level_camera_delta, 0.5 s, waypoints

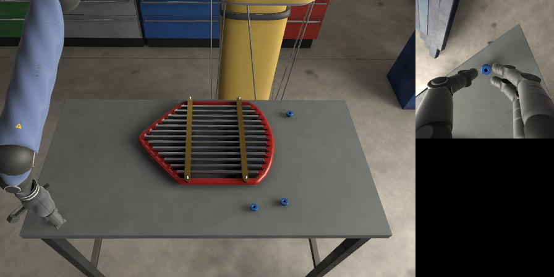R -480 982 396, 0 100 0, -79 0 61, 28, tips 0 -26 176, 15 25 178, -15 25 178. Base. Camera 1881, 1 81 59, 100 -1 0

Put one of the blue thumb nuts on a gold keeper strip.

R500525499500499501501t500500499i500500500m500500500 B500500500
